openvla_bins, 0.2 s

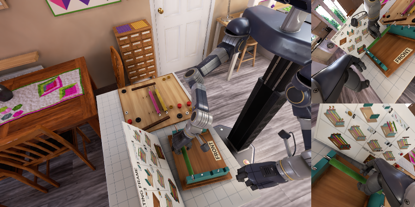R 142 233 771, 31 59 75, -93 34 11, 27, tips 15 26 124, 24 68 126, 6 69 126, -10 40 65, -21 39 60. L 355 281 587, 10 64 76, 99 -6 -8, 32, tips 15 -23 124, 23 -70 125, 6 -70 125, -10 -40 66, -22 -39 60. Base. Camera 1715, -10 -64 -76

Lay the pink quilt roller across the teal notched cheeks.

124 113 120 128 126 128 88 128 128 128 128 128 128 128 128 128 128 128 128 128 128 128 128 128 128 128 128 128 85 128 128 128 128 128 128 128 128 128 128 128 128 128 128 128 128 128 128
